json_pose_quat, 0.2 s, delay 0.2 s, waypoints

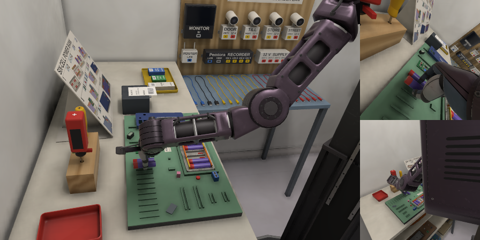R 464 -405 52, 0 0 -100, -47 -88 0, 5, tips 13 27 104, 13 53 105, 6 37 54, -8 35 49, -18 34 44. Base. Camera 778 101 603, -55 -63 -55, -78 62 7
{"arm": {"position": [0.464, -0.405, 0.052], "rotation": [0.001, 0.970, -0.241, 0.002], "gripper": 0.005, "thumb": [0.013, 0.027, 0.104], "index": [0.013, 0.053, 0.105], "middle": [0.006, 0.037, 0.054], "ring": [-0.008, 0.035, 0.049], "little": [-0.018, 0.034, 0.044]}, "base": [0.000, 0.000, 0.000]}

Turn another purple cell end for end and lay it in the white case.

{"arm": {"position": [0.448, -0.402, 0.067], "rotation": [0.001, 0.995, -0.096, 0.000], "gripper": 0.000, "thumb": [0.014, 0.040, 0.100], "index": [0.015, 0.041, 0.101], "middle": [0.006, 0.038, 0.052], "ring": [-0.008, 0.035, 0.048]}, "base": [0.000, -0.001, 0.000]}
